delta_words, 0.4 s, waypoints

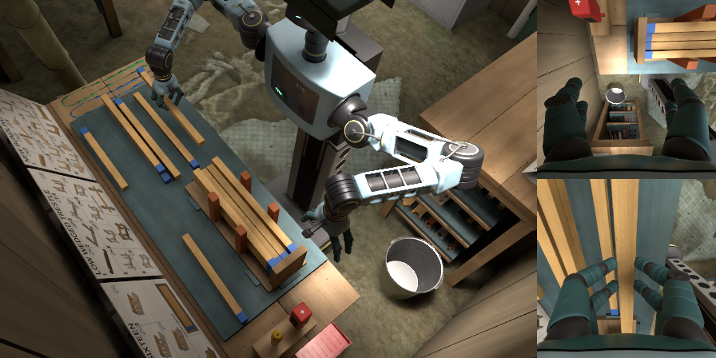R -294 1269 1033, -1 100 0, 78 1 62, 19, tips 18 -18 130, 19 17 130, -19 17 131, -19 -18 131. L 199 1042 438, 0 100 0, -60 0 80, 112, tips 19 66 131, 19 -66 131, -19 -66 131, -19 66 131. Base. Camera 1414, 4 87 50, 100 -5 0

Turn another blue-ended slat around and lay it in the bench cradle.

R right 4 up 106 near 5 cw 2 tipright 1 close 15t500509497i500485494m500484494r500515494 L right 0 tipaway 0i500500500m500500500r500500500 B500500500
